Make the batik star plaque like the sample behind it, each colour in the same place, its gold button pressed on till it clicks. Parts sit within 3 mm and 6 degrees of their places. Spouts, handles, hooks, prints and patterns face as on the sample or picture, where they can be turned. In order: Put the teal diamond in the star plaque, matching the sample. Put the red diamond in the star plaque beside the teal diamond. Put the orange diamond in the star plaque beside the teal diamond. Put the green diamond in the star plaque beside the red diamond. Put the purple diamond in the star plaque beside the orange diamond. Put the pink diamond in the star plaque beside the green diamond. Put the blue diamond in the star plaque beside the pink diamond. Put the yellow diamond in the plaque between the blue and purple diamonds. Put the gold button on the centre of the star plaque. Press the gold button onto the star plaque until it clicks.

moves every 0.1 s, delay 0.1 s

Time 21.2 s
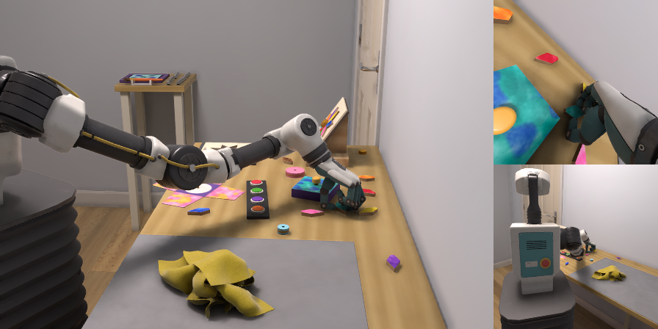C519 R557642568498599486598499482015t517523606i518562607m506543574r490541566l479539559e463601540

Ri500500501
Rt500503499i500499499
Rt500506499i500497499m500500497r500500498l500500498
Rt501507498i501495498r500500497
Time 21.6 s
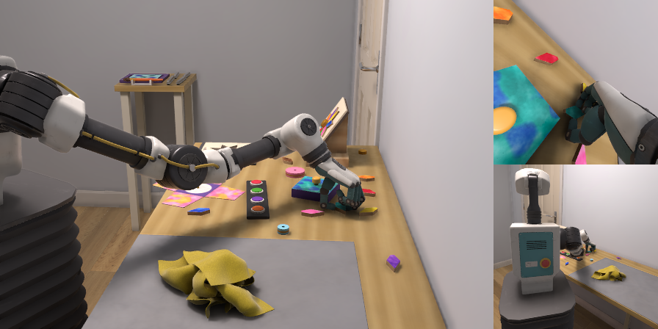C519 R557642568498599486598499482014t517523606i518561607m506543574r490541566l479539559e463601540

Rm500500497l501500497
R498498499t500503498m500500497r500500497
R498493499m500500497r500500497l501501497
R498487499501498501500m500500497
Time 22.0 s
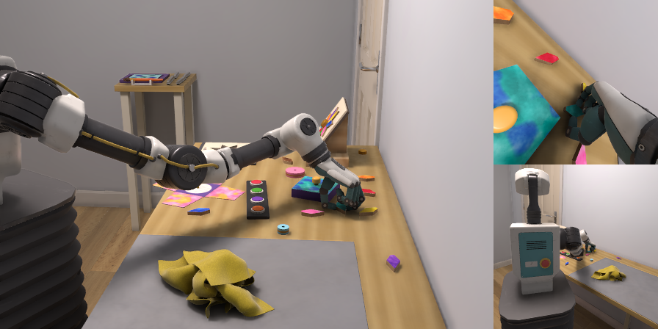C519 R557642568498599486598499482011t518527606i518562608m506543570r490540562l479539556e463601540

R498480499501495501500i501493497m500500497r500500497l500500498
R499479497501490500500t498502499m500500497l500500498
R499479496502484500500
R500482495503481500500m500500497r500501498l500501498
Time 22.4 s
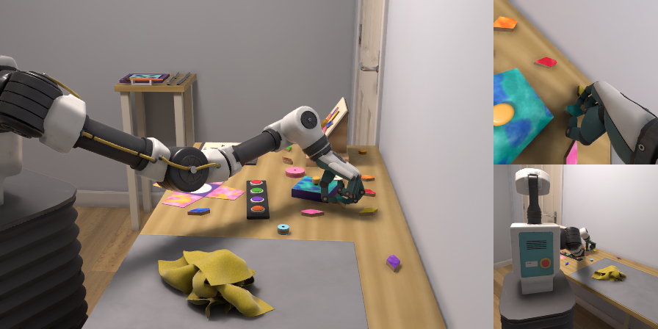C519 R557637567498599487599501488011t518527606i518562608m506544566r490540559l479540554e464602538

R499484495503479500500t499501498i501494497m500501498
R499487495502479500500t499499499i501496498l500501499
R498488495502479501500m500501501r499501500l500501500
R498489495503479501500m500500502r499501501l500500501
